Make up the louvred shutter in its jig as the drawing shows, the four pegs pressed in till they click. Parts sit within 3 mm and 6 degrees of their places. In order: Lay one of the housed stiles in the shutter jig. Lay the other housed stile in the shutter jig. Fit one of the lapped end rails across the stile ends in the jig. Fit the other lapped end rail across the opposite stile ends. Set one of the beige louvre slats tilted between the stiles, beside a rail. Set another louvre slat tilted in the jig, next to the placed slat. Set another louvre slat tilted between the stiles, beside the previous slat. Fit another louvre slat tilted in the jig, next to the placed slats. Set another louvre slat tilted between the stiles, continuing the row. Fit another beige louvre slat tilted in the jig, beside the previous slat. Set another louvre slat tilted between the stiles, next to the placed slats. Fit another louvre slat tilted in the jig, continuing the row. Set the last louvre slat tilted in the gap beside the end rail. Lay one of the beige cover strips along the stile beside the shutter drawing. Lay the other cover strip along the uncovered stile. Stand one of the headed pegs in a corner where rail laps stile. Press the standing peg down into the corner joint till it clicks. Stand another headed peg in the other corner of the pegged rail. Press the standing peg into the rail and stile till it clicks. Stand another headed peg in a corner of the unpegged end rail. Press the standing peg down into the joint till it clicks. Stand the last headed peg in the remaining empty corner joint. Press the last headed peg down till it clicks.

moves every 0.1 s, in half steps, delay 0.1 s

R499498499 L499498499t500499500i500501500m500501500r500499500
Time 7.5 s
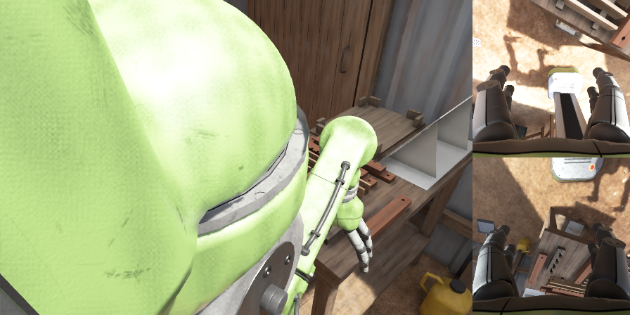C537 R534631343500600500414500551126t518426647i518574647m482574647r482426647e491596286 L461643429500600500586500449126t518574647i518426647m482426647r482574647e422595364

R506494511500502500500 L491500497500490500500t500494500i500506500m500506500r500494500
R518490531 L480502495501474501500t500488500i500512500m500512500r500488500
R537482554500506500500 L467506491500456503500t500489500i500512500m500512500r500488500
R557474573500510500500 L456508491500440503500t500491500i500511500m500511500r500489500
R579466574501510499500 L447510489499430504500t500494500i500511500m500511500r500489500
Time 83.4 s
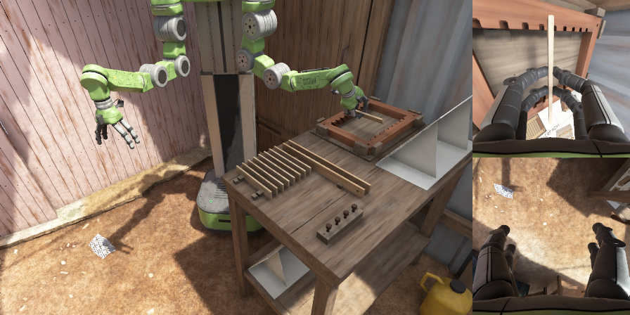C537 R370649486500600500596500471126t518426647i518574647m482574647r482426647e399611553 L622657534554576537561435546000t519506646i518490646m482491646r482507645e534625563

L608500572505502489500
L600512566505502489500
L587522557
L561530543503502494500
L536530529
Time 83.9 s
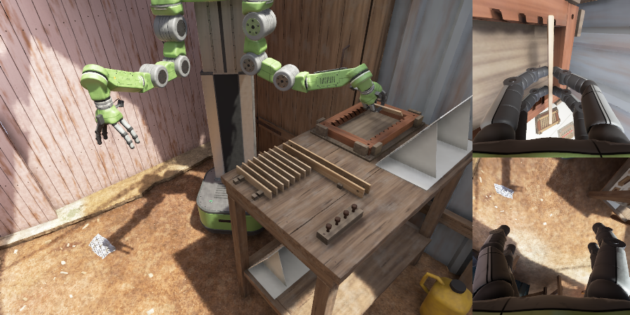C537 R370649486500600500596500471126t518426647i518574647m482574647r482426647e399611553 L646661550558571539557430543000t519506646i518490646m482491646r482507645e544628564

L515518514
Le506520500
L499498501e501518499
hold
hold
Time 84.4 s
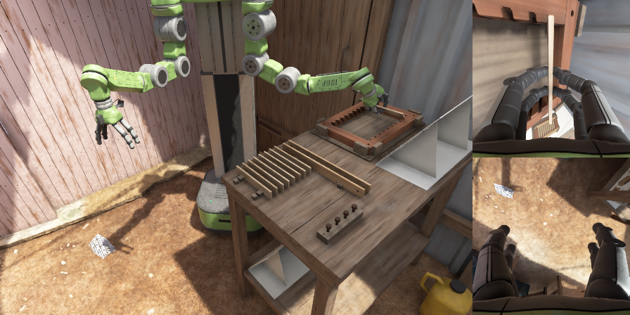C537 R370649486500600500596500471126t518426647i518574647m482574647r482426647e399611553 L648664551559570539556429542000t519506646i518490646m482491646r482507645e545631565

hold
hold
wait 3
L496498502
Li500541470m500540472
hold
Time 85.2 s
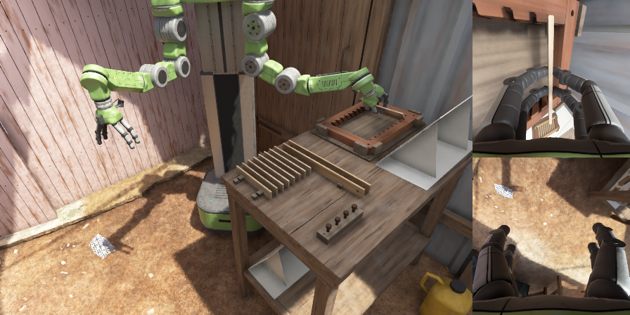C537 R370649486500600500596500471126t518426647i518574647m482574647r482426647e399611553 L648664551559570539556429542000t519506646i518490646m482491646r482507645e544631565

hold
L504506507500500503500
L507512513
L503510514
L495504511501500501500
L496502507501498501500
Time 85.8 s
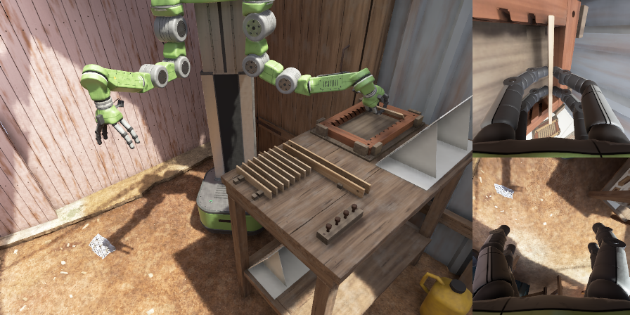C537 R370649486500600500596500471126t518426647i518574647m482574647r482426647e399611553 L648666553558571539557430542000t519506646i518490646m482491646r482507645e545631565

L499502504501496501500
L502504504503496503500
L503506506503496503500
L506508505
L509512508
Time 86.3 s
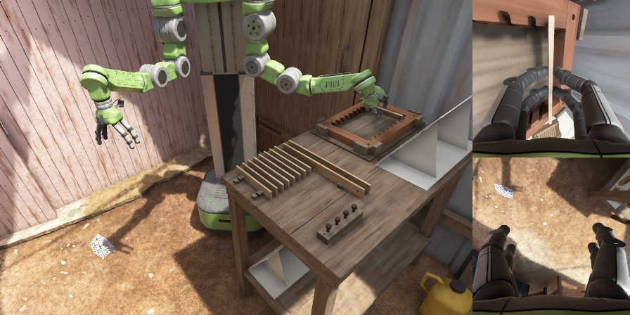C537 R370649486500600500596500471126t518426647i518574647m482574647r482426647e399611553 L649667554556571543557430542000t519506646i518490646m482491646r482507645e547631564

L514518511
L516520512
L515522514
L513520512
L509512508
